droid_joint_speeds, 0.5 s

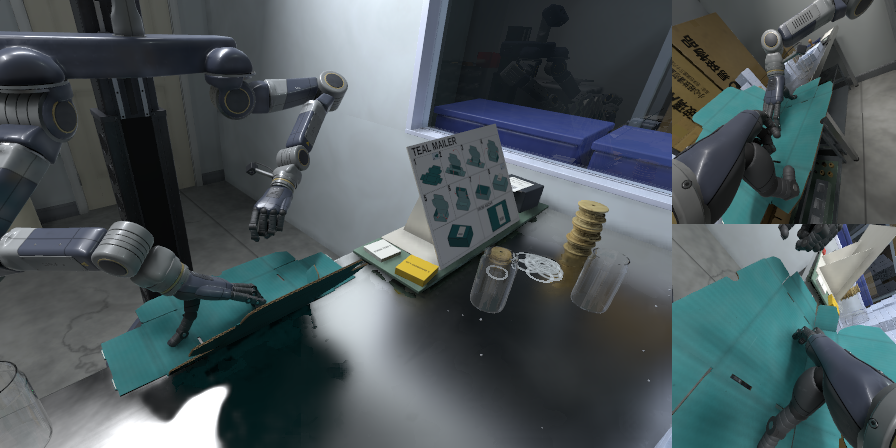R joints 43 51 -78 89 72 -65 -58, 500 -75 749, 26 -1 -97, 3 100 0, 96, tips 15 -36 106, 22 129 107, 4 130 108, -13 131 105, -31 125 83. L joints 76 88 -127 125 40 -2 26, 364 110 807, 21 -32 -92, -52 76 -38, 30, tips 16 -16 107, 16 -78 107, 6 -44 75, -9 -40 66, -21 -39 60. Torso joints 467. Base. Camera 1018 -271 1275, -63 60 -49, 67 74 5

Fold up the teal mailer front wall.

[-0.01, -0.03, -0.01, -0.06, 0.00, 0.02, -0.04, 0.00, 0.000, 0.000, 0.000, 0.000, 0.000, 0.000, 0.000, 0.002, 0.001, 0.000, 0.000, 0.000, 0.000, 0.000, 0.000, -0.22, -0.42, -0.43, -0.59, -0.32, 0.88, -0.24, 0.68, 0.000, 0.000, 0.000, 0.000, 0.000, 0.000, 0.000, 0.000, 0.000, 0.000, 0.000, 0.000, 0.000, 0.000, 0.000, -0.001, 0.000, 0.000, 0.000]
